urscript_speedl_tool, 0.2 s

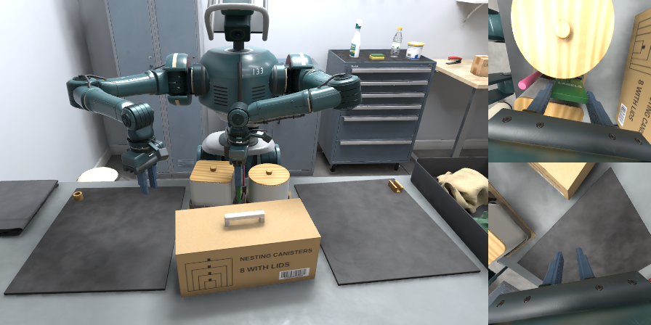R -260 522 785, 0 100 1, -47 0 -88, 25. L -11 572 920, 1 100 0, -11 0 -99, 61. Base. Camera 696, 0 49 87, 100 0 0

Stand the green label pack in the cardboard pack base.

speedl(in_tool([0.000, 0.000, 0.000, 0.00, 0.00, 0.00]), a=5) # right
rq_move(198) # right
speedl(in_tool([0.001, -0.001, 0.052, 0.00, 0.00, 0.00]), a=5) # left
rq_move(124) # left
set_base([0.000, 0.000, 0.00])
